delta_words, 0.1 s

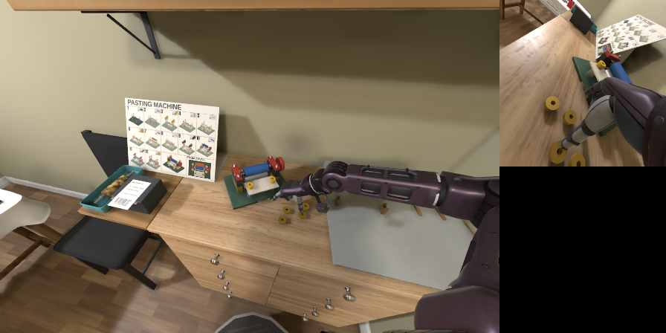R 128 483 329, -1 100 0, -88 -1 47, 61, tips 12 -10 103, 13 89 104, 5 37 64, -8 34 56, -18 33 50. Base. Camera 527, 0 68 73, 100 0 0

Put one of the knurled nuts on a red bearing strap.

R right 1 down 1 close 5t500505500i500491501m500500499r500500499l500500500 B500500500
